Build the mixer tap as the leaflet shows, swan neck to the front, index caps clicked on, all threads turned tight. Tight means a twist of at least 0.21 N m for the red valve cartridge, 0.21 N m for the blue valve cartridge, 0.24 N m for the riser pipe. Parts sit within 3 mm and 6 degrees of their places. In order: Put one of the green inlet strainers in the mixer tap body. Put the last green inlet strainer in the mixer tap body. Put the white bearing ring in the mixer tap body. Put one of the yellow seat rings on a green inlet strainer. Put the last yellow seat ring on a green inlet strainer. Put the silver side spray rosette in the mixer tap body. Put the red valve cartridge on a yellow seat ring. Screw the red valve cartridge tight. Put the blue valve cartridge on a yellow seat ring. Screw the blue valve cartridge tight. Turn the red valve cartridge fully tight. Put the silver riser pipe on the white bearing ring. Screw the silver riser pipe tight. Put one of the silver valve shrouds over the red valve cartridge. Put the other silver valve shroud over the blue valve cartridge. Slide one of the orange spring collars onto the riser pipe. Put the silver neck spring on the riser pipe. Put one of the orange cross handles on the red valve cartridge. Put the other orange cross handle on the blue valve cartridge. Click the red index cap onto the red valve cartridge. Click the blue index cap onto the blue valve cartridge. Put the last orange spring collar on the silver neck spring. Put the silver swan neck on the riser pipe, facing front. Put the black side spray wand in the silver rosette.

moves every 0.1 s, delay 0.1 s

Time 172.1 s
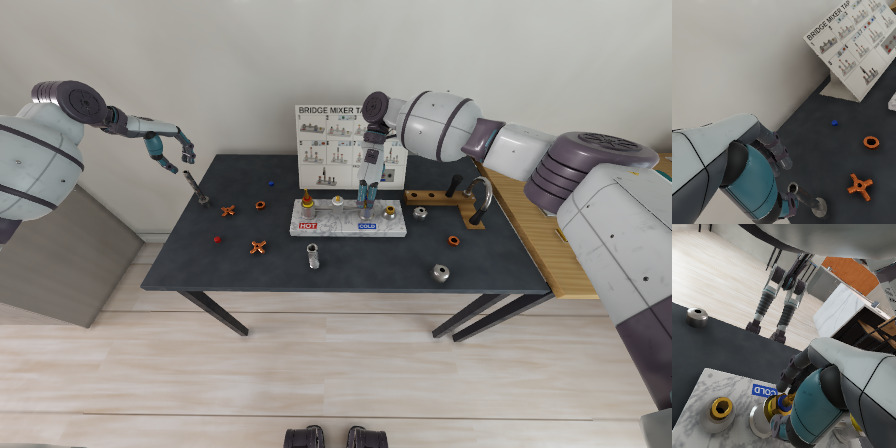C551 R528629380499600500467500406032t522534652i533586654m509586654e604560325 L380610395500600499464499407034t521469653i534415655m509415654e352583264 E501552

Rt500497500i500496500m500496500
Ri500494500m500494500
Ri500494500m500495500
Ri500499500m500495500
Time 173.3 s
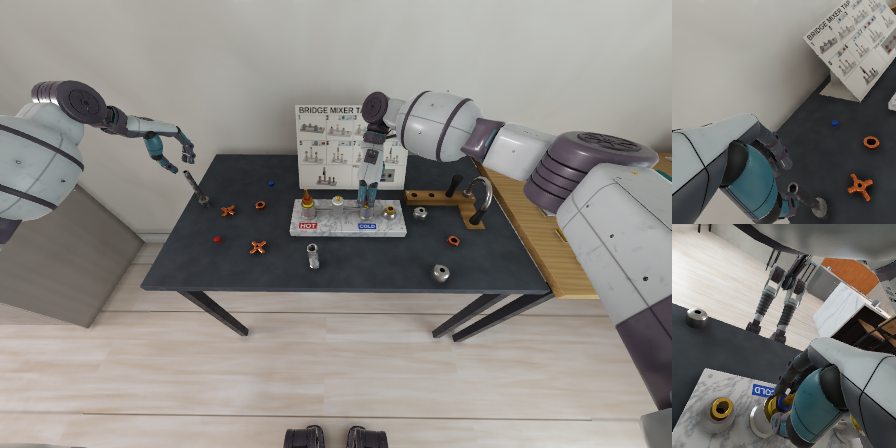C551 R528629380500600500466500406022t522536652i534578654m509578654e604560325 L380610395500600499464499407034t521469653i534415655m509415654e353583264 E501552

R501500500501550500500e545504475
R501500500501552501500
R500500500501552501500e548499469
R500500500501552501500
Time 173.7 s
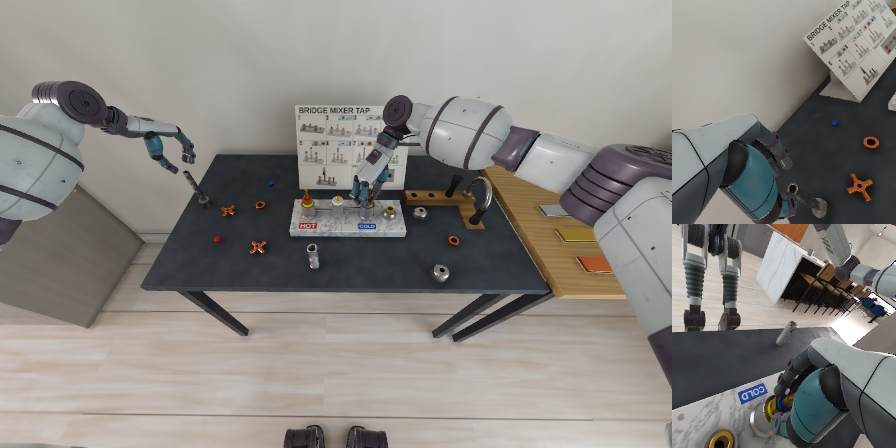C551 R528629380501600500416501445022t522536652i534577654m509578654e620562317 L380610395500600499464499407034t521469653i534415655m509415654e352583264 E501552

R500500500501547502500e538486473
R500500500501541502500
R500500500501537501500e523482483
R500500500501534501500
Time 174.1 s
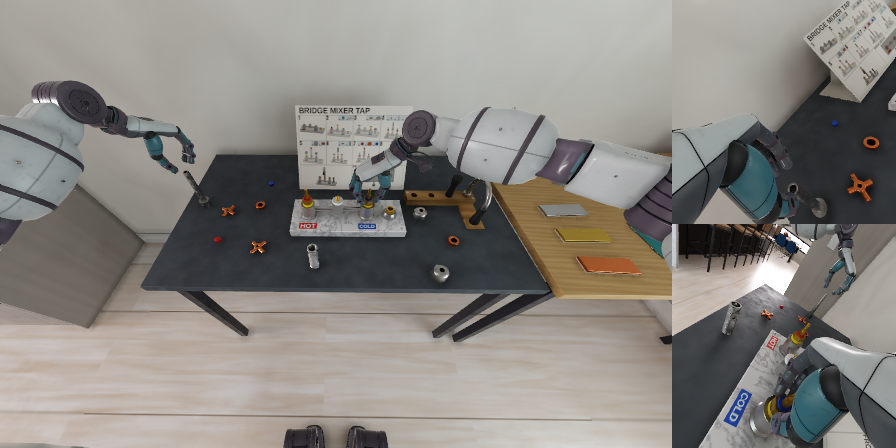C551 R528629381501600500401501510022t522535652i534577654m509577654e635557307 L380610395500600499464499407034t521469653i534415655m509415654e352583264 E501552

R500500500501530501500
R500500500501529501500e508483495
R500500499501529500500
R499500499501530500500
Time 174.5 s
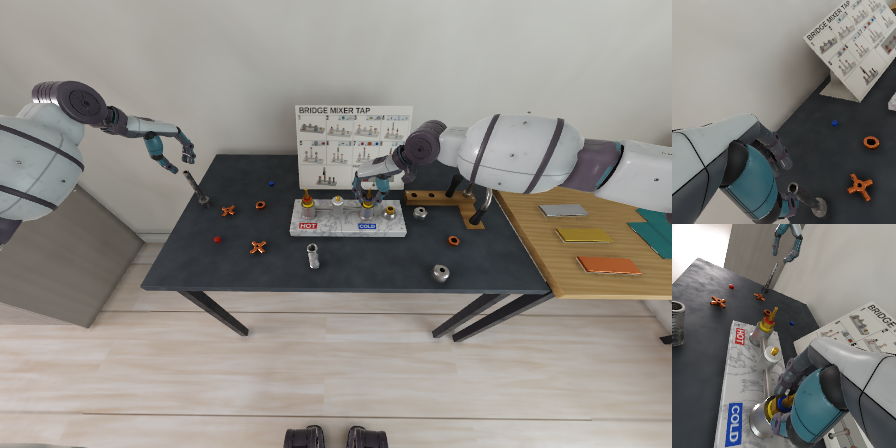C551 R528629380500600499416500554022t522535652i534577654m509577654e641550303 L380610395500600499464499407034t521469653i534415655m509415654e352583264 E501552

R499500500500530500500
R499500500500531500500t504528490e496508503
R499500500501535499500
R499499500501540499500
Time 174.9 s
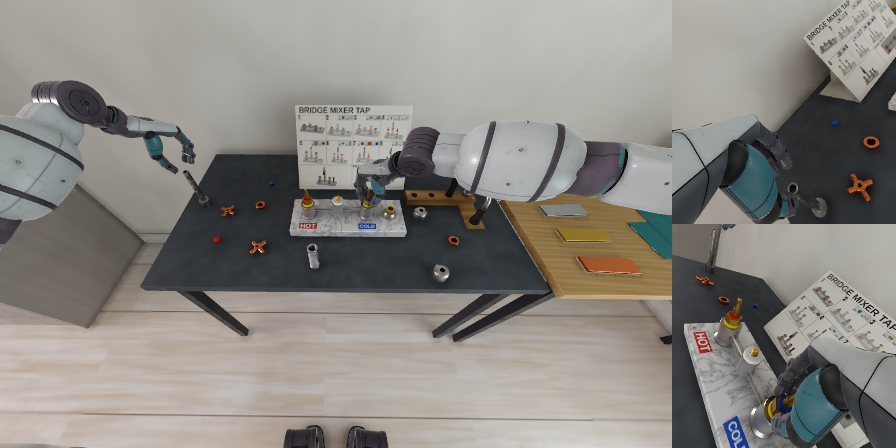C551 R528629380499600499447501585021t521535652i534576654m509577654e641551302 L380610395500600499464499407034t521469653i534415655m509415654e352583264 E501552

R499499500501544499500e478514517
R498499500501548499500
R498499500500551499500e461514529
R498499501500553498500
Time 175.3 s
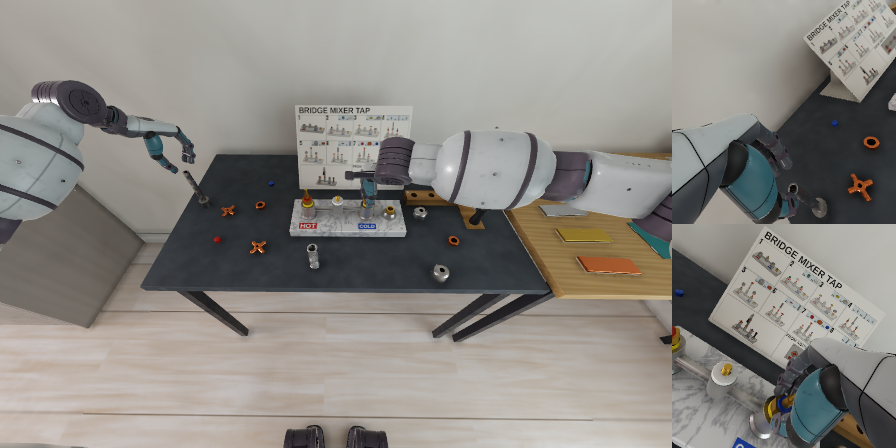C551 R528629380499600500507500600021t521535652i534576654m509577654e633557308 L380610395500600499464499407034t521469653i534415655m509415654e352583264 E501552

R498499501500553498500e451516530
R498499500499552498500e449509529
R498499500499552498500e450487531
R498499501499552498500t504527492i497488496m499487494e452469531
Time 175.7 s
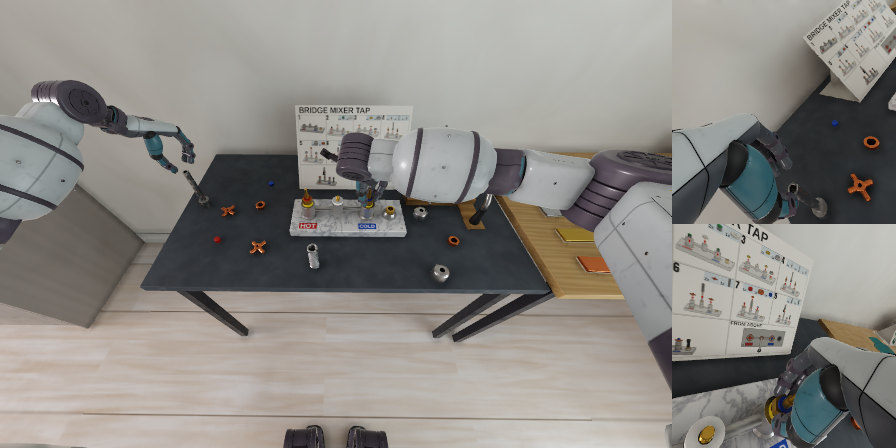C551 R529629380498600500575501567021t521535652i534576654m509577654e616563319 L380610395500600499464499407034t521469653i534415655m509415654e352583264 E501552

R498498501499539498500t502513497i499494499m499493498e464471522
R498498501499518498500t500499500i501500500m500499500
Ri501500500m501500500
Ri500501499m501500499
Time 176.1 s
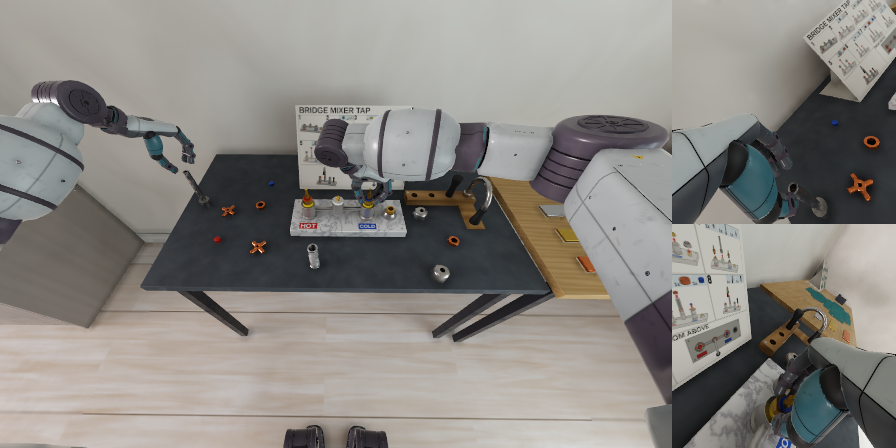C551 R529629380499600501598500519023t520535652i534577655m509579655e603554327 L380610395500600499464499407034t521469653i534415655m509415654e353583264 E501552

Rt501499500
Rt501498500i499502500m500500499
Rt501494500i500506500m499505499
R500500500499500500500i500509500m499508499
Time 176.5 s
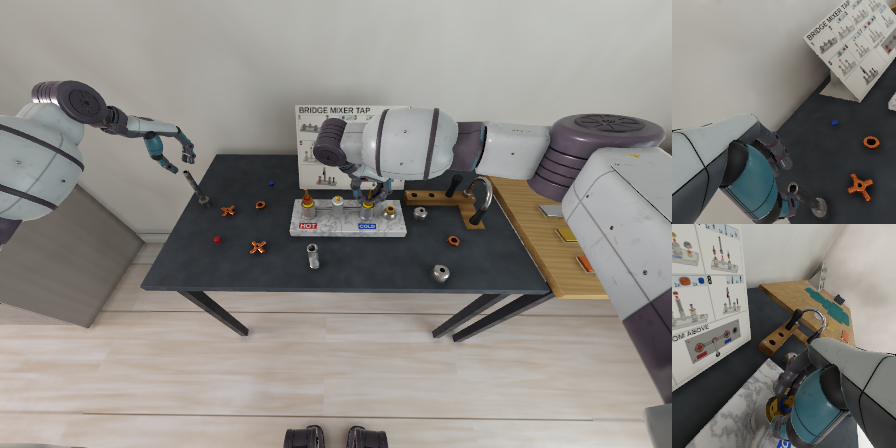C551 R528629380500600501598500519026t521533652i534578654m510581655e602554327 L380610395500600499464499407034t521469653i534415655m509415654e353583264 E501552

Rt500497501i500508501m499509500
R500500499t500500501i499504501m500503501
R500500499500487500500t500498501i499504501m500503501e508491498
R500500500500467500500t500497500i500504500
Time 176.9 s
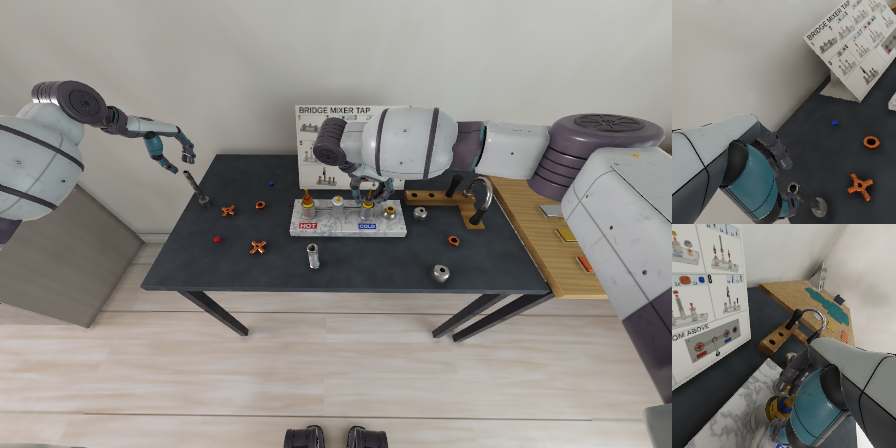C551 R528629380500600500598500519040t521528653i534587655m509589654e602554327 L380610395500600499464499407034t521469653i534415655m509415654e352583264 E501552

R501499500500453500500m500502500e533478487
R501499499500448501500
R501499499500448501500e544481477
R501501500500448501500
